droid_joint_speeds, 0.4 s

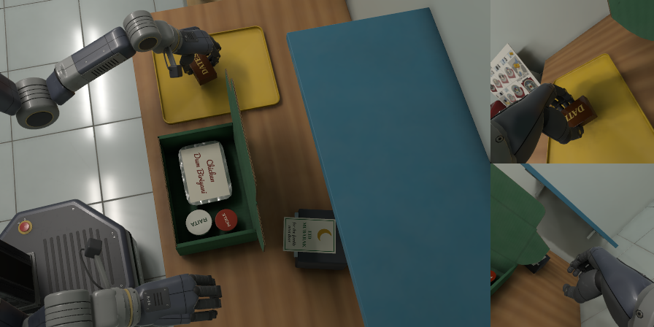R joints 42 27 -21 126 23 -87 -2, 493 -299 273, 43 -2 -90, 90 -4 43, 24, tips 15 27 124, 21 66 126, 4 67 125, -12 67 122, -27 69 109. L joints 5 30 5 78 -4 -70 3, 605 282 52, 0 0 -100, -97 -22 0, 45, tips 15 -17 124, 21 -76 125, 4 -76 125, -13 -76 122, -27 -73 110. Torso joints 600. Base. Camera 543 -450 1258, 8 35 -93, 97 -25 -1

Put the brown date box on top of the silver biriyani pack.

[-0.62, 0.43, -0.25, -0.11, -0.57, -0.19, 0.66, 0.82, 0.000, 0.000, 0.000, 0.000, -0.004, 0.000, 0.000, -0.007, 0.000, 0.000, -0.003, 0.000, 0.000, -0.005, 0.000, -0.25, -0.13, -0.12, 0.57, -0.05, -0.45, 0.15, 0.69, 0.000, 0.000, 0.000, 0.000, 0.000, 0.000, 0.000, 0.000, 0.000, 0.000, 0.000, 0.000, 0.000, 0.000, 0.000, 0.000, 0.000, 0.000, 0.000]
